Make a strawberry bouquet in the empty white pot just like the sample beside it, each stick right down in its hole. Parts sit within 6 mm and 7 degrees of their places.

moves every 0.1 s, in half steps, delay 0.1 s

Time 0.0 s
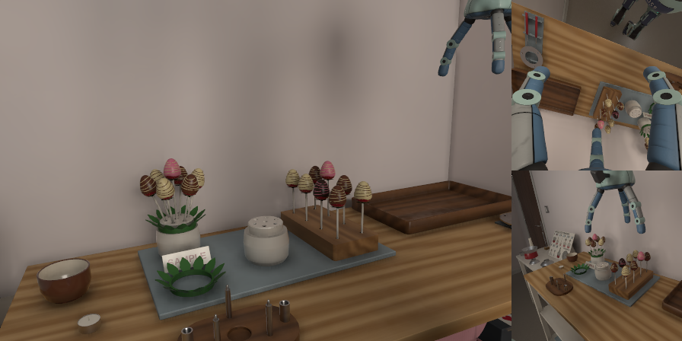C513 R612498438500600500401500483142t500418647i571541647m429541647e600437352

hold
B504502506
B513508521
B524516539
B532521551
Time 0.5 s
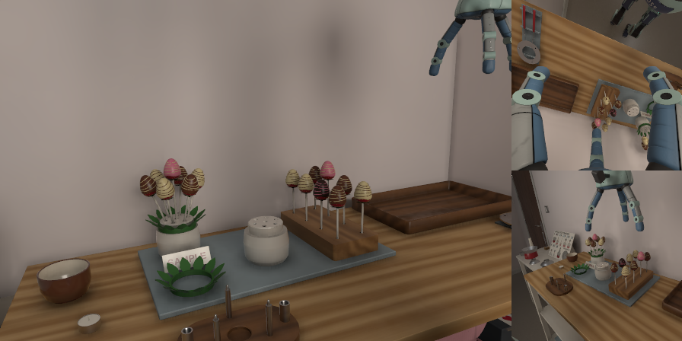C513 R606498441499600500402499479142t500418647i571541647m429541647e598437354

B534522552
B530519546
B519512530
hold
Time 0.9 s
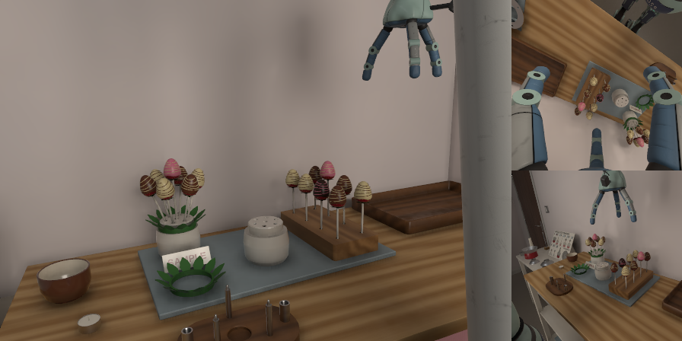C513 R577498453500600499407500465142t500418647i571541647m429541647e583437365

hold
hold
hold
hold
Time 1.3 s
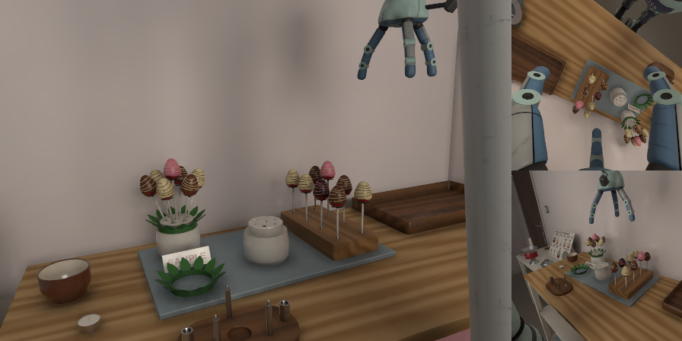C513 R577498452500600500407500464142t500418647i571541647m429541647e581437366

hold
hold
R482500497500506500500t500502500i498499500m502499500
R458500494500514500500t500504501i495497502m505497502
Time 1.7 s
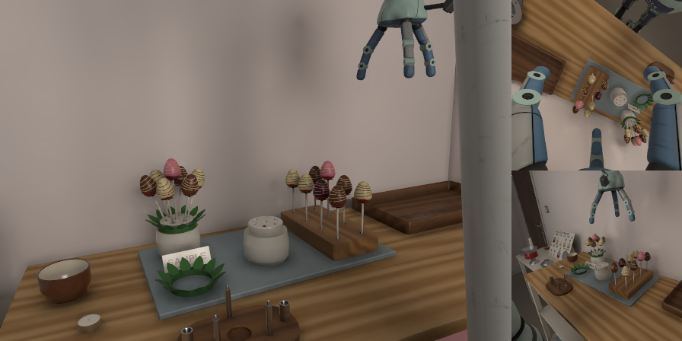C513 R576498453500600500407500465142t500418647i571541647m429541647e581437366

R434500490500520500500t500517505i478487506m522487506
R417502485500526500500t500505501i493496502m507496502
R401504478500532500500t500518503i476486503m524486503
R391506474500538502500t500499499i501501499m499501499
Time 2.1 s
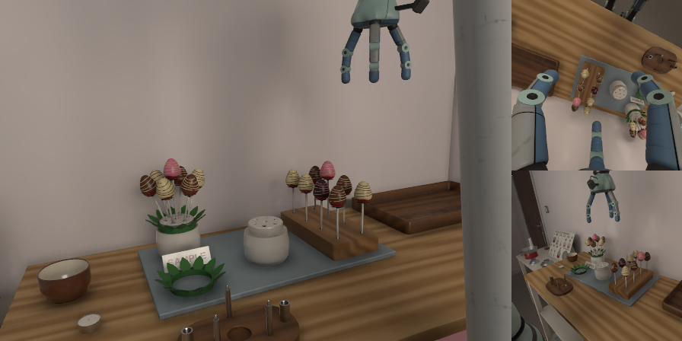C513 R560499450501600500402501481119t500429650i557533651m443533651e580437366

R386512467500540502500t500514501i482490500m518490500
R388516463500538502500t500488496i517510495m483510495
R388524461500538502500
R392530462500538502500
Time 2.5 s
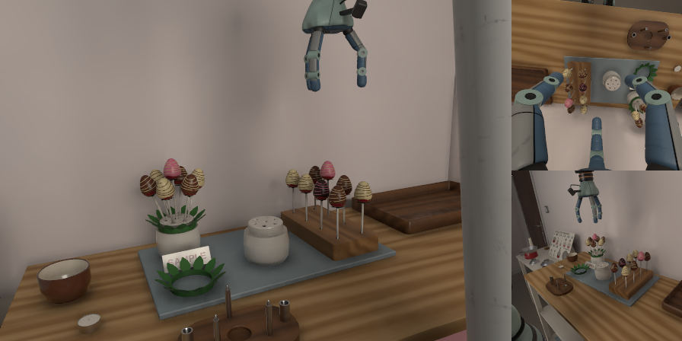C513 R536501443501600500401501510113t500432649i554531650m446531650e576438366

R394540460500538502500t500495498
R398548460500540502500
R402560464500540504500t500499500
R408568471500538504500
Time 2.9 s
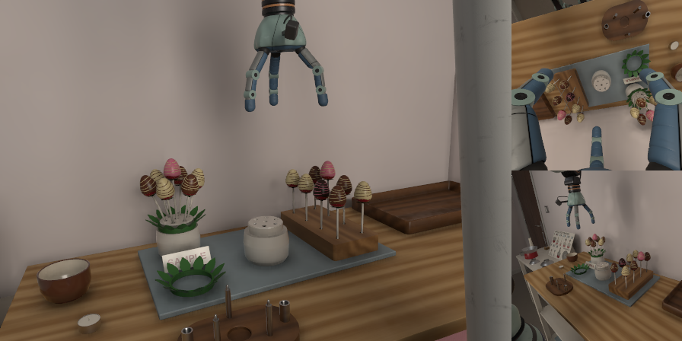C513 R513511435501600501408501539137t500423646i566538647m434538647e569439368

R413578475498538502500
R419586479498538502500
R423594486500538502500
R428596492500538502500
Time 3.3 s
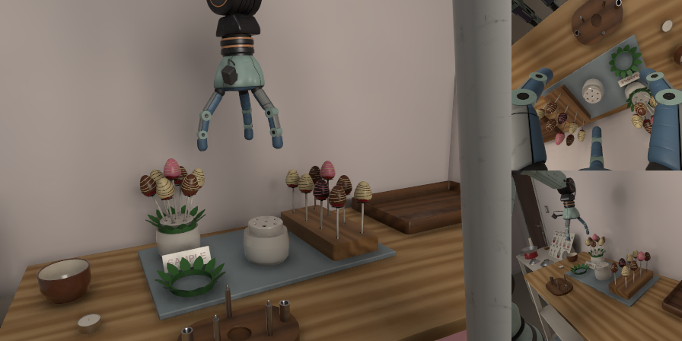C513 R494528429501600500423501564138t500423647i566538647m434538647e559444373

R436602498500540502500
R440606503500540502500
R446606507500538502500
R449608513502538502500
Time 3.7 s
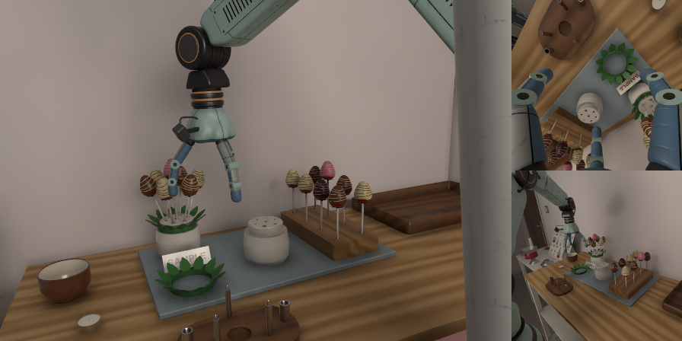C513 R480550429501600499445501584138t500423647i566538647m434538647e545453380

R453608517502538502500
R459604520500536502500
R465594520500532502500
R473578518502528502500
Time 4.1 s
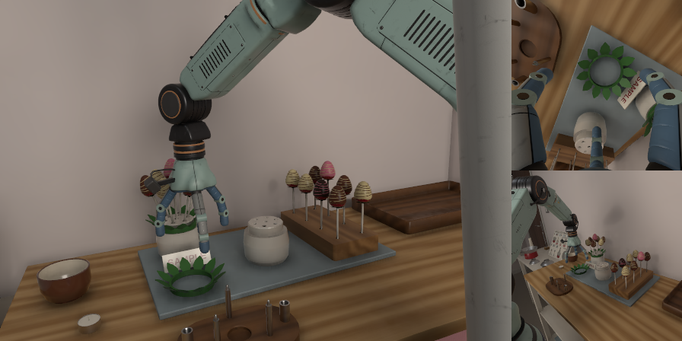C513 R470574432501600499471501596138t500423647i566538647m434538647e532466387

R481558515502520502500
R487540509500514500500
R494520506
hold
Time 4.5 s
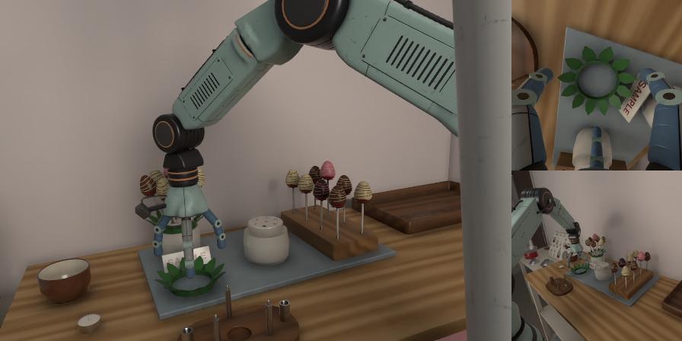C513 R466585435501600500485500599138t500423647i566538647m434538647e526476391

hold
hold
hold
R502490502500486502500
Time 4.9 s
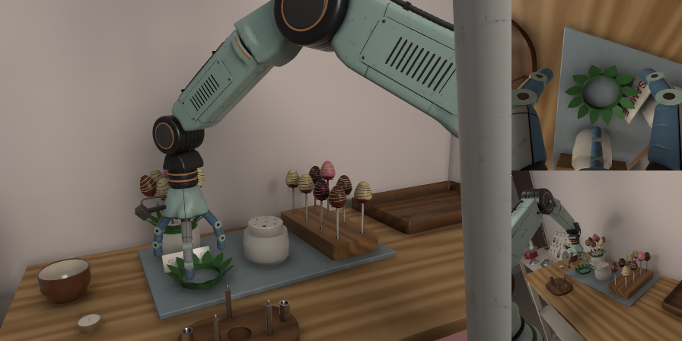C513 R466585435500600500484500599138t500423647i566538647m434538647e526477392

R506480506500472502500
R509482513500468500500
R511492517500468500500
R513500521500468500500
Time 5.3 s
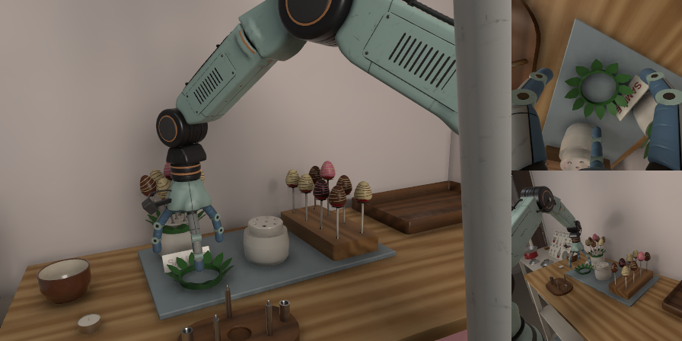C513 R467582437499600500465500594138t500423647i566538647m434538647e527475392

R513508521502466500500
R511516515502468500500
R508518508500472500500
R502512504500484500500
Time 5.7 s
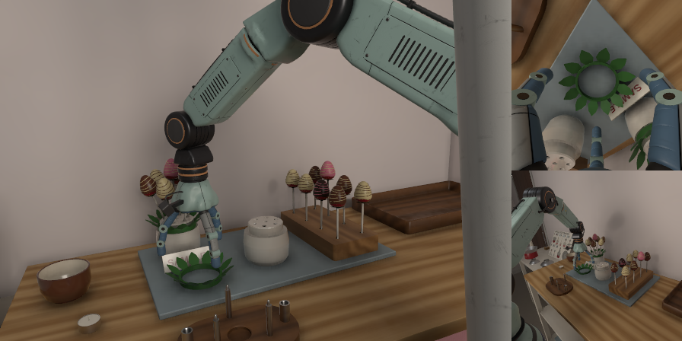C513 R470584441499600500443499582138t500423647i566538647m434538647e528476394

R500504502500494498500
hold
hold
R500518500
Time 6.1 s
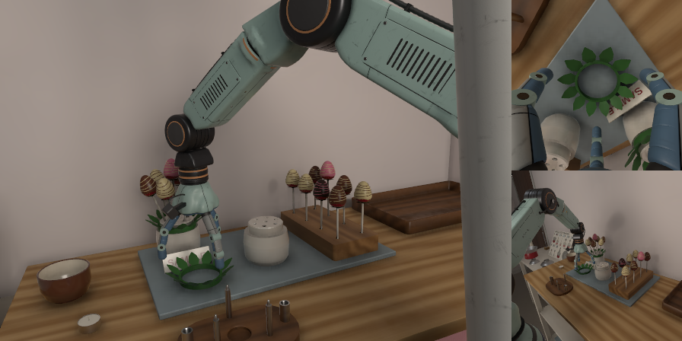C513 R470585441500600500439500579138t500423647i566538647m434538647e528477395

R498534500
R498542500
R500542500
R500536500
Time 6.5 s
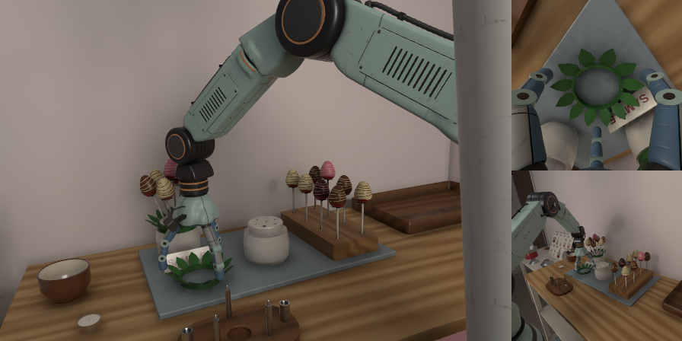C513 R470592441500600500439500579138t500423647i566538647m434538647e526480396

R500532500
R500518500
R500506500
hold
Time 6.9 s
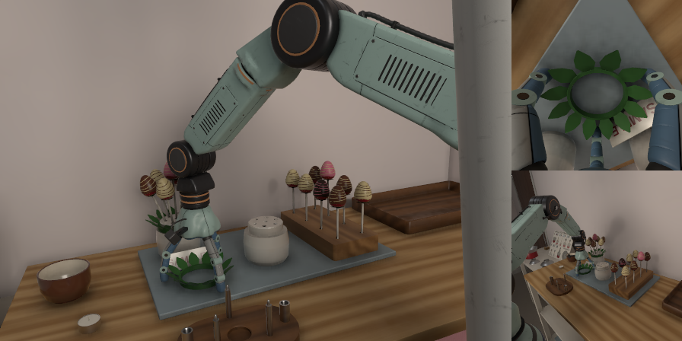C513 R470598441500600500439500579138t500423647i566538647m434538647e525484397

hold
Rt500513500i490494500m510494500
hold
Rt500510500i491495500m509495500
Rt500505500i491495500m509495500
Rt500504500i497498500m503498500
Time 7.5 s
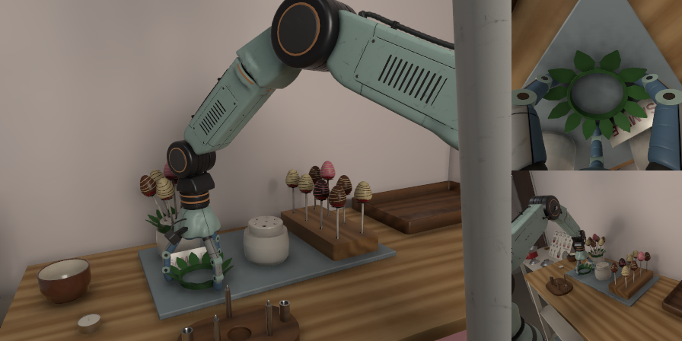C513 R470598441500600500439500579114t500435647i556533647m444533647e525484397

Rt500499500i501500500m499500500
Rt500497500i497498500m503498500
Rt500500501i493496501m507496501
R500486500
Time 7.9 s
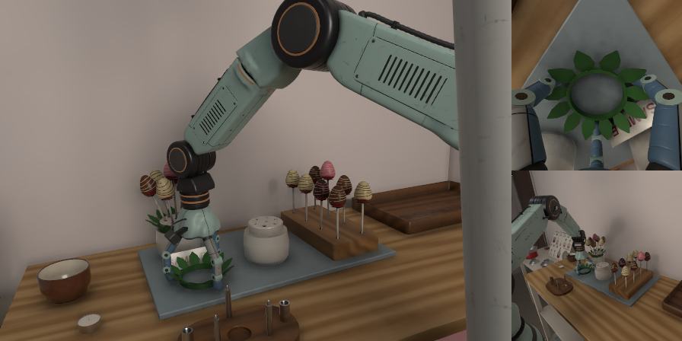C513 R470598441500600500439500579111t500435647i554531647m446531647e525484397

R500462500t500508500i492495500m508495500
R514442509
R535428522
R554426535t500504500
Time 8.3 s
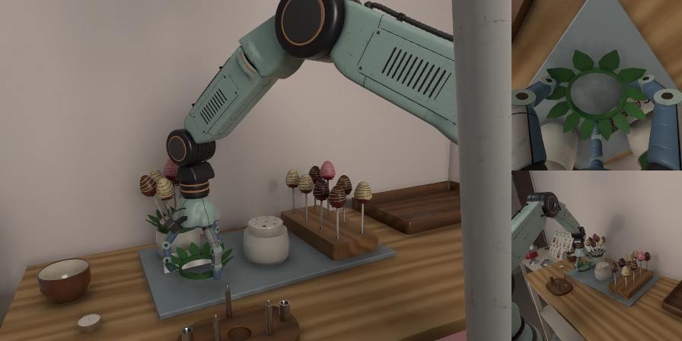C513 R471590442500600500439500579106t500436647i552529647m448529647e527480396

R567432546t500504501
R575444550
R579454555
R581464555
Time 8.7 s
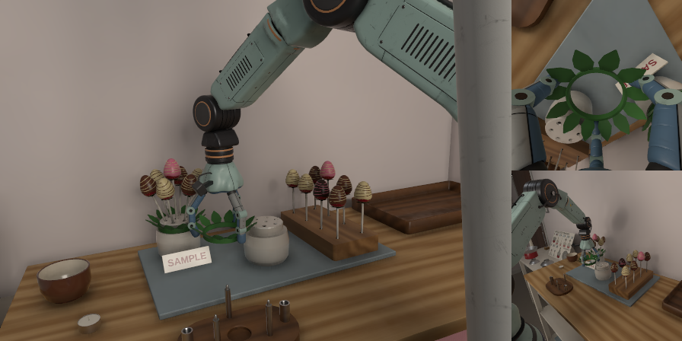C513 R485576451499600500439499579107t500435647i552529647m448529647e538470397

R583472555
R569488546i494495500m506495500
R544508531
R523518515
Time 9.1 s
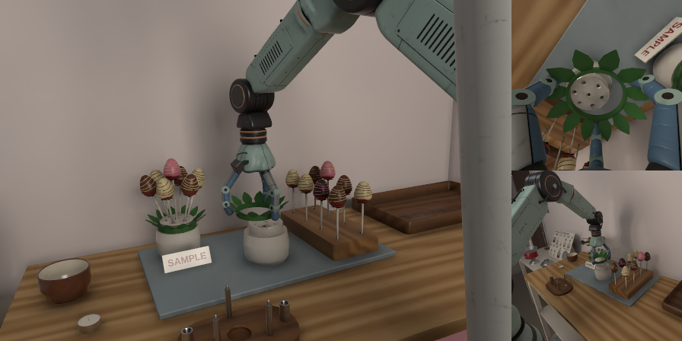C513 R502570462499600500439500579107t500435647i552529647m448529647e547466400

hold
hold
hold
R500508500500498498500
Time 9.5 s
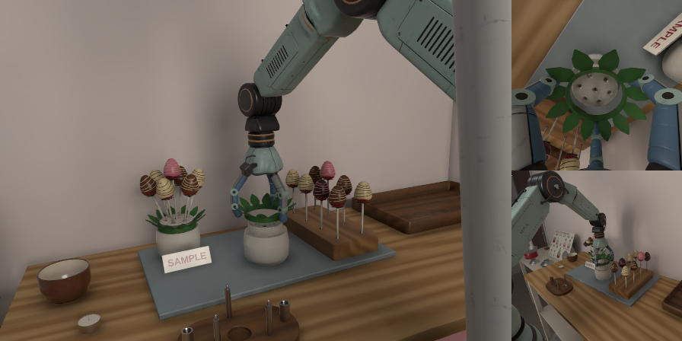C513 R505572464500600500439500579106t500435647i552528646m448528646e548467401

R502516498498496496500
R502518498i495495500m505495500
R502520498
R502522500500500498500
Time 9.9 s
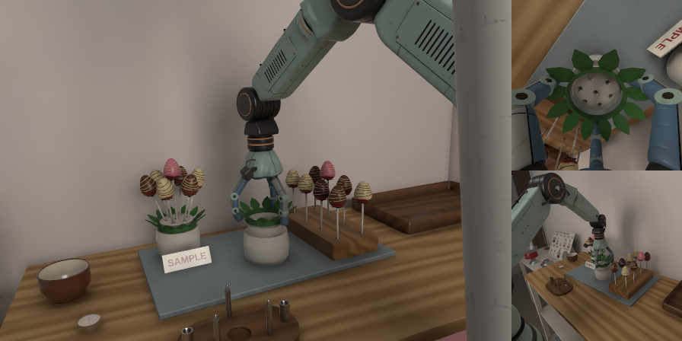C513 R505575464502600499438502578106t500435647i552528646m448528646e547468402

R500522500
R500522500
R500520500
hold
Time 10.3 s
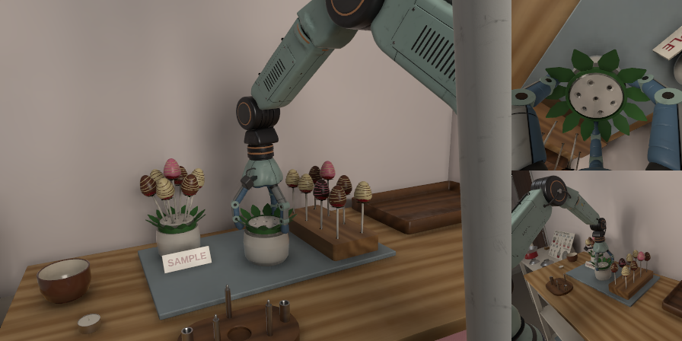C513 R506579464503600499438502578106t500434647i551527646m448527646e546470404

R500502500
hold
hold
Rt500504501i498498501m503497501
Rt500501500i499499500m501499500
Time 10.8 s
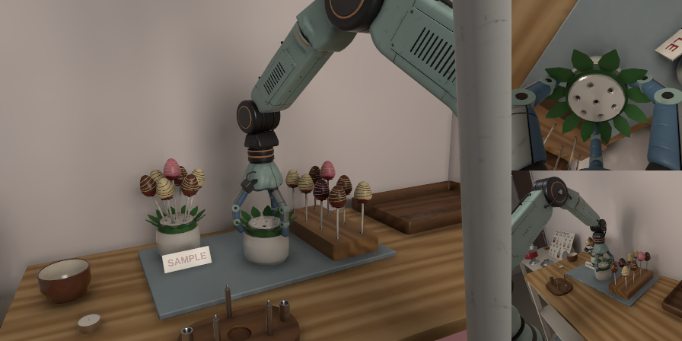C513 R506581464502600499438502578104t500435647i551527646m449527646e546471404

Rt500499500i501500500m499501500
Rt500497500i503501500m497502500
Rt500495500i504502500m495503500
Rt500489500i514510500m486509500
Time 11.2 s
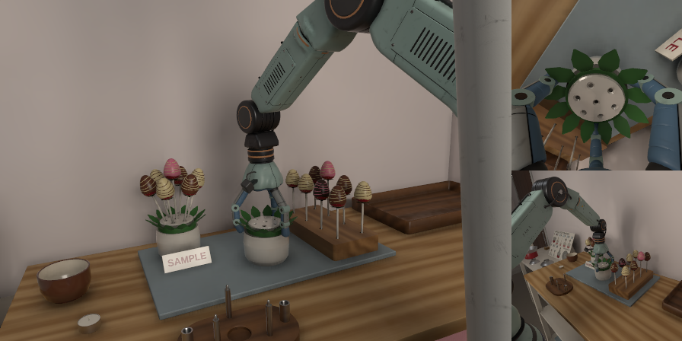C513 R506581464502600499438502578108t500432647i552527646m448528646e546471404

Rt500490499i511509500m489508500
Rt500498500m494505500
Rt500504500i501502500
hold
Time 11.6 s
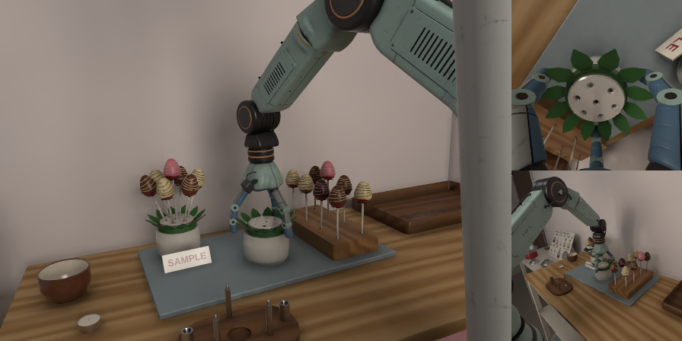C513 R506581464502600499438502578133t500424647i564537647m436536647e546471404

R500496500
R500478500
R500460500
R500454500
R500458500
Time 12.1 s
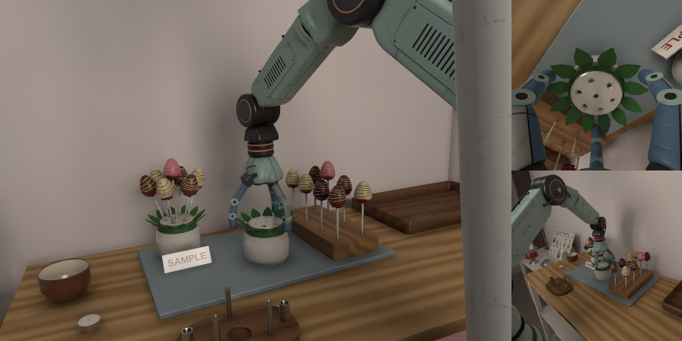C513 R506576464502600499438502578131t500427647i564537647m436536647e547469403

R500476500
R500492500
hold
hold
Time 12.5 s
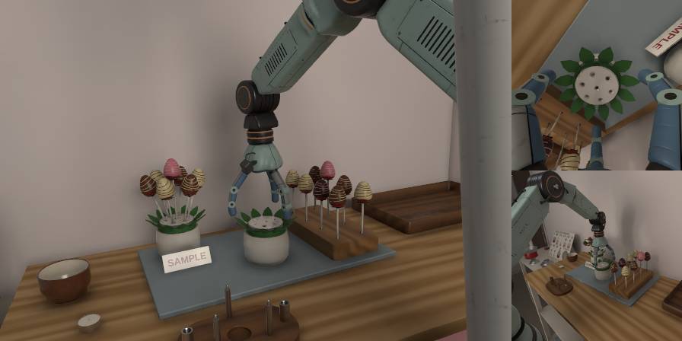C513 R506570464502600499438502578131t500427647i564537647m436536647e548467401

R502480500t500506500i495497500m505497500
R506456500t500512500i490494500m510494500
R530442502500498502500i490494500m510495500
R558442501t500507500i490494500m510495500
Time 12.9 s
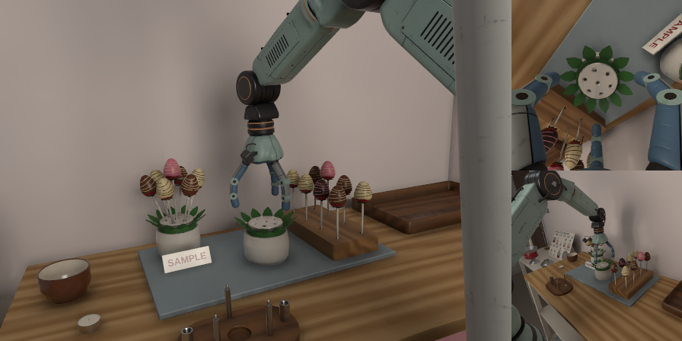C513 R507564464502600499438502578115t500435647i557533647m443532647e549464400

R578446501500498502500t500504500i490494500m510494500
R588454501t500504500i490494500m510494500
R592466501500498500500t500506500i490494500m510494500
R596474504t500508500i490494500m510494500
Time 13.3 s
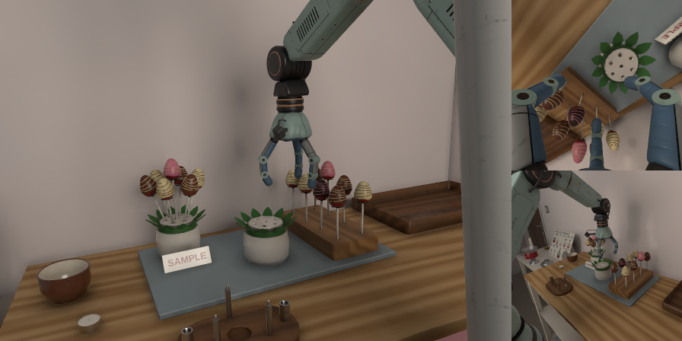C513 R524553464500600500436500577092t500442647i545526647m455526647e559455394

R596486504500498500500t500509500i490494500m510494500
R590496501t500508500i489494500m511494500
R562510502t500511500i495498500m505498500
R534520502t500512500i495498500m505498500
